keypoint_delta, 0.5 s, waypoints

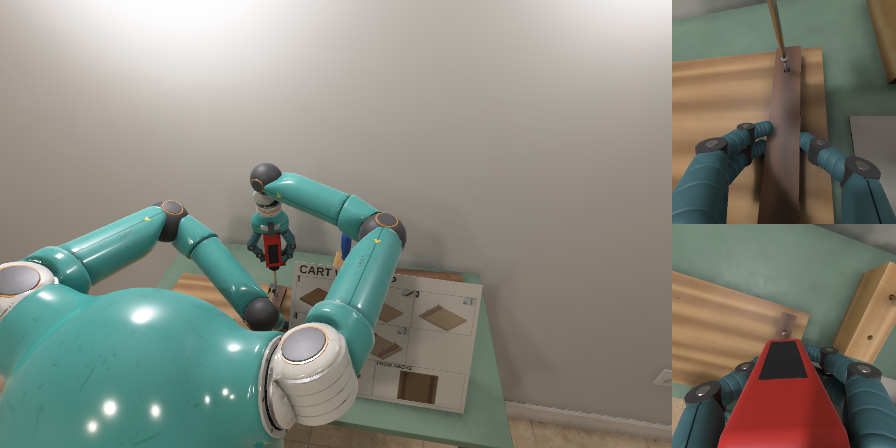R -139 695 792, 0 100 4, 98 -1 19, 35, tips 0 -26 145, 12 26 146, -12 27 146. L -151 847 704, -8 80 60, 97 20 -13, 28, tips 0 23 145, 12 -20 146, -12 -24 147. Base. Camera 886, 2 60 80, 100 -3 0

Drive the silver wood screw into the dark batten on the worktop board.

R500509501514499503485499497t500532486i500470488m500470488 L500504500484498502513503498t500488497i500517493m500513496 B500500500
